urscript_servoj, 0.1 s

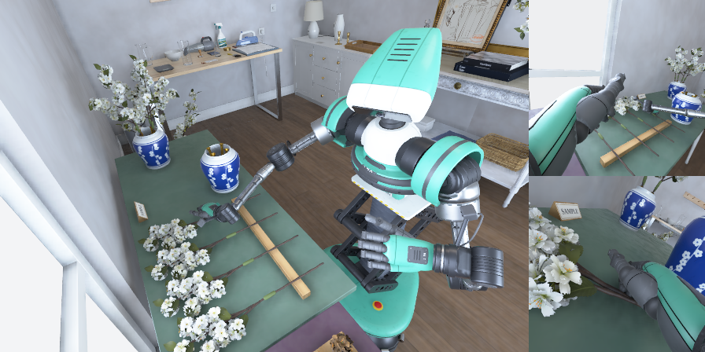R joints 69 25 -66 56 5 -93 118, 676 -354 747, 25 -30 -92, 8 -94 33, 0, tips 65 96 80, 22 64 95, 5 67 100, -12 62 95, -30 55 81. L joints 14 25 40 132 101 -90 18, 381 237 1047, 2 -84 -54, -89 24 -40, 0, tips 64 -95 80, 22 -64 95, 5 -66 100, -12 -61 95, -30 -56 82. Torso joints 183. Base. Camera 781 525 1591, -34 -73 -60, -88 47 -9
servoj([1.2043, 0.4443, -1.1558, 0.9826, 0.0812, -1.6252, 2.0573]) # right
rq_move(255) # right
set_thumb([0.065, 0.096, 0.080]) # right
set_index([0.022, 0.064, 0.095]) # right
set_middle([0.005, 0.067, 0.100]) # right
set_ring([-0.012, 0.062, 0.095]) # right
set_little([-0.030, 0.055, 0.081]) # right
servoj([0.2478, 0.4427, 0.7026, 2.3052, 1.7665, -1.5626, 0.3084]) # left
rq_move(255) # left
set_thumb([0.064, -0.095, 0.080]) # left
set_index([0.022, -0.064, 0.095]) # left
set_middle([0.005, -0.066, 0.100]) # left
set_ring([-0.012, -0.061, 0.095]) # left
set_little([-0.030, -0.056, 0.082]) # left
set_torso([0.183])
set_base([0.000, 0.000, 0.0000])

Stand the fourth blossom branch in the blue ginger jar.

servoj([1.2033, 0.4450, -1.1551, 0.9891, 0.0806, -1.6303, 2.0586]) # right
set_thumb([0.064, 0.095, 0.079]) # right
set_index([0.023, 0.064, 0.095]) # right
set_middle([0.006, 0.067, 0.100]) # right
set_ring([-0.012, 0.061, 0.095]) # right
set_little([-0.030, 0.056, 0.082]) # right
set_thumb([0.065, -0.096, 0.080]) # left
set_index([0.023, -0.064, 0.095]) # left
set_middle([0.005, -0.066, 0.101]) # left
set_base([0.000, 0.000, -0.0001])
